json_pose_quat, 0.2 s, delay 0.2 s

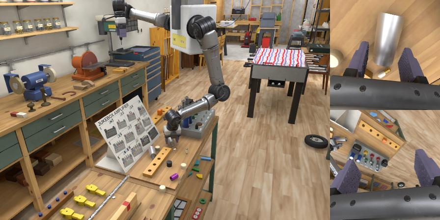R 415 -170 627, 0 0 -100, 0 -100 0, 94. L 261 279 50, -4 -25 -97, -99 16 0, 53. Base. Camera 735 1448 808, -32 -86 -41, -93 36 -2
{"right": {"position": [0.415, -0.170, 0.627], "rotation": [0.000, -1.000, 0.000, 0.000], "gripper": 0.094}, "left": {"position": [0.261, 0.279, 0.050], "rotation": [0.100, 0.641, -0.756, 0.083], "gripper": 0.053}, "base": [0.000, 0.000, 0.000]}

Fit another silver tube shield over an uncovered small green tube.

{"left": {"position": [0.260, 0.279, 0.031], "rotation": [0.099, 0.641, -0.756, 0.083]}}
